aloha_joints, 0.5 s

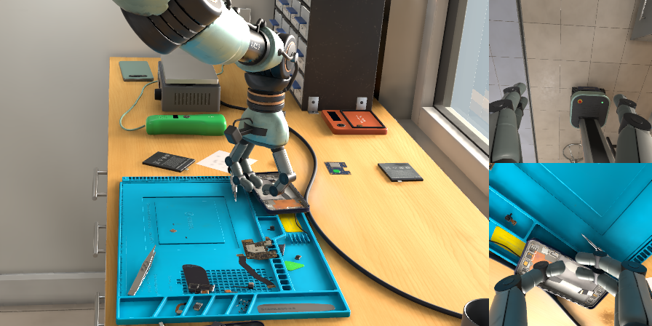R joints 16 42 43 43 -72 -72, 401 -625 18, -2 0 -100, 76 65 -1, 13, tips 0 -16 129, 12 15 131, -12 14 131. L joints 25 0 82 0 -106 90, 544 237 141, 0 0 -100, 0 -100 0, 126, tips 0 75 145, 12 -74 147, -12 -74 147. Torso joints 796. Camera -802 -389 577, 91 -16 -38, -15 -99 6
[0.430, 0.001, 1.426, 0.001, -1.856, 1.572, 1.00, 0.000, 0.075, 0.145, 0.012, -0.074, 0.147, -0.012, -0.074, 0.147, 0.285, 0.741, 0.749, 0.745, -1.248, -1.248, 0.10, 0.000, -0.016, 0.129, 0.012, 0.015, 0.131, -0.012, 0.014, 0.131, 0.796]

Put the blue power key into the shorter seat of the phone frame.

[0.430, 0.001, 1.425, 0.001, -1.856, 1.572, 1.00, 0.000, 0.075, 0.145, 0.012, -0.074, 0.147, -0.012, -0.074, 0.147, 0.248, 0.766, 0.825, 0.771, -1.285, -1.213, 0.10, 0.000, -0.016, 0.129, 0.012, 0.015, 0.131, -0.012, 0.014, 0.131, 0.796]
